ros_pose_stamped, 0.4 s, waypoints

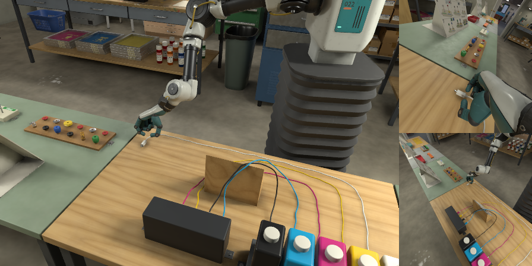R 182 -669 35, 30 -4 -95, -19 -98 -2, 10, tips 17 30 106, 17 65 108, 6 44 74, -10 40 66, -22 39 59. Base. Camera 1098 -396 703, -82 -7 -56, -10 99 3
pose: {position: {x: 0.1818, y: -0.6692, z: 0.0353}, orientation: {x: 0.984, y: -0.095, z: 0.152, w: 0.004}}
gripper: {position: 0.0098}
thumb: {thumb_x: 0.0173, thumb_y: 0.0295, thumb_z: 0.1061}
index: {index_x: 0.0175, index_y: 0.0651, index_z: 0.1077}
middle: {middle_x: 0.0061, middle_y: 0.0436, middle_z: 0.0739}
ring: {ring_x: -0.0101, ring_y: 0.0402, ring_z: 0.0659}
little: {little_x: -0.0216, little_y: 0.0392, little_z: 0.0594}
base: {forward: 0.0000, left: 0.0000, turn_left: 0.000}

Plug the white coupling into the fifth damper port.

pose: {position: {x: 0.1583, y: -0.6819, z: 0.0331}, orientation: {x: 0.984, y: -0.096, z: 0.149, w: 0.007}}
gripper: {position: 0.0094}
thumb: {thumb_x: 0.0166, thumb_y: 0.0293, thumb_z: 0.1055}
index: {index_x: 0.0171, index_y: 0.0647, index_z: 0.1076}
middle: {middle_x: 0.0060, middle_y: 0.0438, middle_z: 0.0742}
ring: {ring_x: -0.0103, ring_y: 0.0404, ring_z: 0.0655}
little: {little_x: -0.0211, little_y: 0.0391, little_z: 0.0590}
base: {forward: 0.0002, left: -0.0001, turn_left: 0.001}
